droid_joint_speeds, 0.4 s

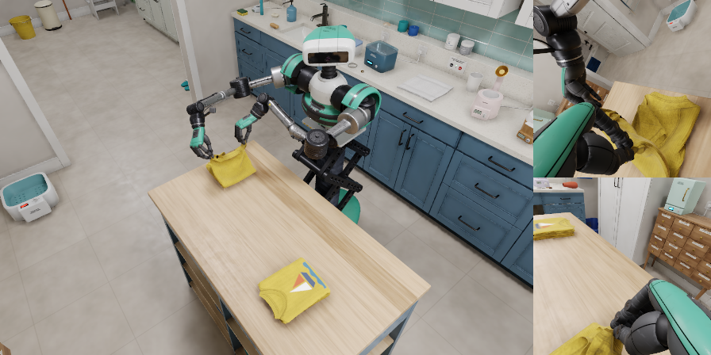R joints 80 35 -60 64 99 -68 -2, 631 -125 158, -25 40 -88, 85 52 0, 0, tips 14 41 123, 21 47 125, 3 48 126, -13 47 121, -28 49 109. L joints 89 9 -81 105 41 -92 57, 455 -119 159, 21 18 -96, -87 49 -10, 0, tips 17 -39 125, 22 -52 126, 9 -52 125, -12 -47 122, -28 -49 109. Torso joints 260. Base. Camera 1151 1036 1200, -42 -59 -69, -79 61 -5

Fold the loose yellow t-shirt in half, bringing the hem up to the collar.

[-0.12, 0.10, -0.02, -0.07, 0.10, 0.06, -0.24, 1.00, 0.000, 0.000, 0.000, 0.000, 0.000, 0.000, 0.000, 0.000, 0.000, 0.000, 0.000, 0.000, 0.000, 0.000, 0.000, -0.11, -0.21, -0.14, -0.23, -0.16, 0.11, 0.07, 0.99, 0.000, 0.000, 0.000, 0.000, 0.000, 0.000, 0.000, 0.000, 0.000, 0.000, 0.000, 0.000, 0.000, 0.000, 0.000, 0.001, 0.000, 0.000, 0.000]
